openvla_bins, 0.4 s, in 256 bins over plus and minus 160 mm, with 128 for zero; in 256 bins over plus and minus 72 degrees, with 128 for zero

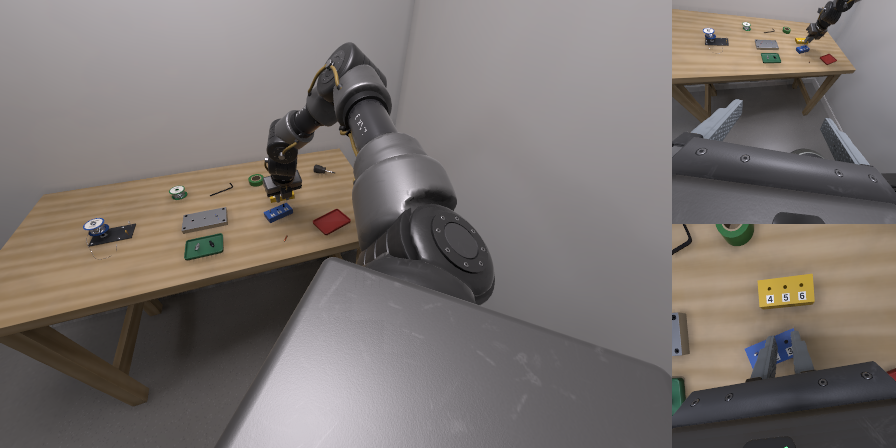R -183 -91 913, -19 37 91, 90 -30 31, 21. L -370 218 216, 8 -18 98, 100 6 -7, 110. Camera 625, 0 -72 -69

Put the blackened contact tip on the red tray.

128 131 132 128 128 128 48 128 128 128 128 128 128 255
